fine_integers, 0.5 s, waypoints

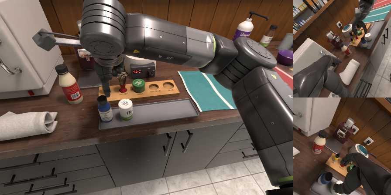R 475 32 1060, 0 6 -100, 100 1 0, 66, tips 15 6 124, 24 88 125, 7 88 125, -10 40 66, -21 39 59. L 353 337 1154, 0 0 -100, -88 47 0, 96, tips 15 12 123, 21 -106 124, 4 -106 125, -13 -107 122, -28 -104 102. Base. Head -11 39. Camera 121 -15 1332, 70 -16 -70, -20 -98 2
47497,3171,105971,-21802,-21988,-693,6640,1520,619,12418,2400,8756,12533,662,8761,12527,-966,4012,6565,-2142,3930,5935,35312,33702,115353,16175,-26889,-27,9600,1506,1199,12309,2108,-10566,12423,399,-10619,12530,-1253,-10689,12154,-2813,-10438,10221,0,0,0,-1999,6810

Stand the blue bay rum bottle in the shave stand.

45843,5650,99828,-21720,-21886,-895,6668,1525,569,12420,2397,8773,12532,657,8786,12530,-967,3941,6562,-2124,3929,5938,35294,33673,115303,16177,-26888,-26,9600,1506,1199,12309,2108,-10565,12424,399,-10619,12530,-1253,-10689,12154,-2813,-10438,10221,2,0,1,-2002,6809
